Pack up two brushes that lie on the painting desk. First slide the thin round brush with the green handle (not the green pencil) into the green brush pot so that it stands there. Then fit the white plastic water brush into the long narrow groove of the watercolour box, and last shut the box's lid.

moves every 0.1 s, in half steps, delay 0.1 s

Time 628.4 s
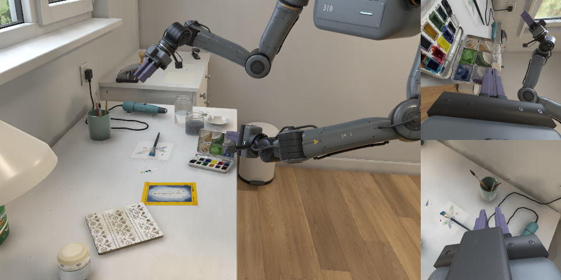C524 R439594590437570467439482577021e550579612 L522621535449516584508403523000e625576464

L494500481525500492500
L494500487515500495500
hold
L499500498502500499500
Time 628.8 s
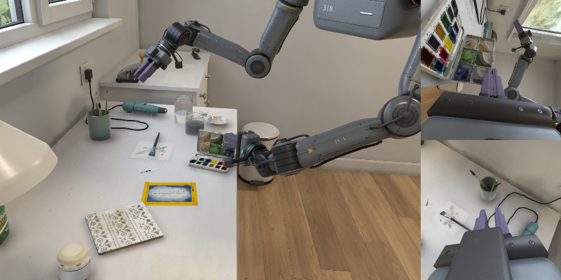C524 R439594590437570467439481577021e551579612 L520621531449503586502400504000e619575465

hold
hold
L500500500500500500531
hold
hold
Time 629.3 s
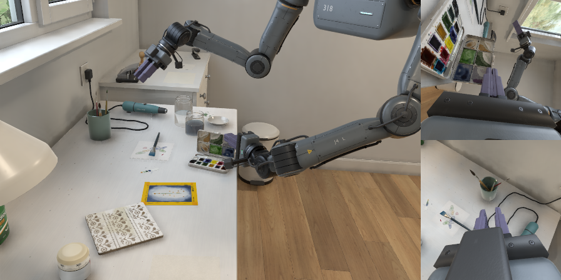C524 R439594590437570467439482577021e550579612 L520621530449502586501400503001e619575465

hold
hold
hold
hold
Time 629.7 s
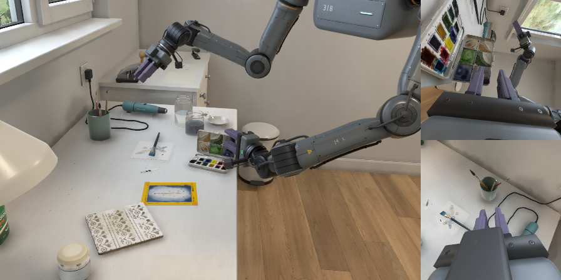C524 R439594590437570467439482577021e550579612 L520621530449502586501400503032e619575465

hold
L501500502492500503500
L499500503487500505500
L501500502477500508500
L501502504470500510500e526506491
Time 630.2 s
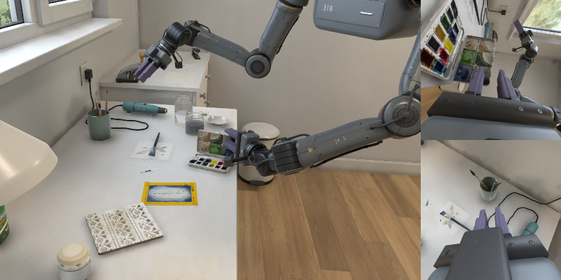C524 R439594590437570467439482577021e550579612 L520621531449505586503400508032e620575465

L501502504466500512500
L501502504466500512500
L501504502465502510500
L501504502465502510500
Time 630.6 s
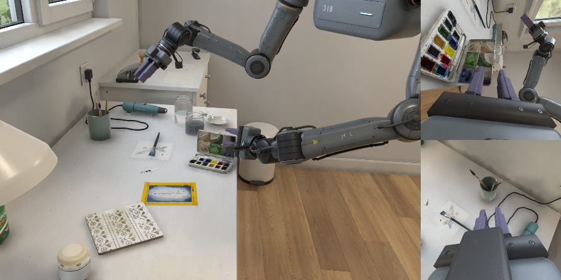C524 R439594590437570467439482577021e550579612 L520621532448522583511406532032e625575462

L500504500466502512500
L501506502465504510500
L500508500465504510500
L500510500465502510500
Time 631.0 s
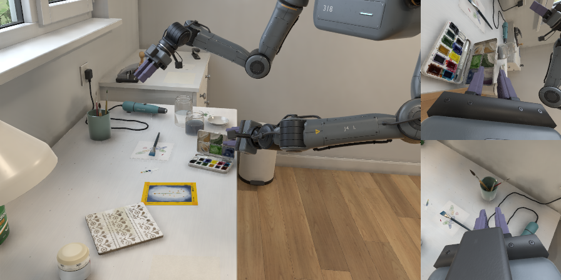C524 R439594590437570467439482577021e550579612 L521622532448539576519419555032e626574459

L499512498467502509500
L497510492467504509500
L492506475470502506500
L487500462477502506500
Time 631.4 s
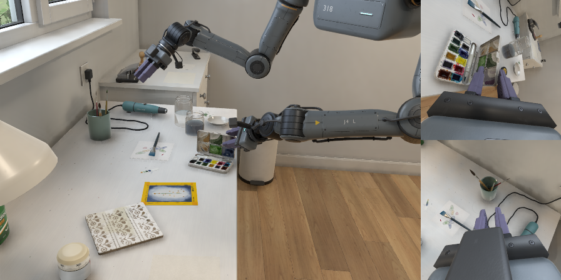C524 R439594590437570467439482577021e550579612 L520625531446553565526437573032e626573456

L484504455487502505500
L483510455
L485514463
L490516472
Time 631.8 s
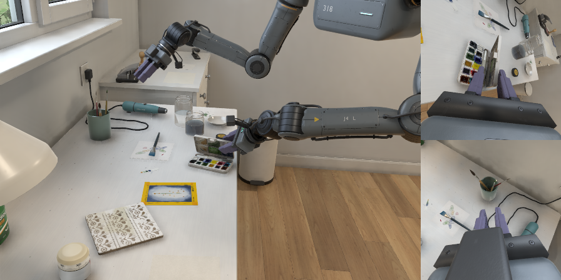C524 R439594590437570467439482577021e550579612 L517626522445559559529447580032e624570453

L495520480
L495522487
L494524489
L496526489
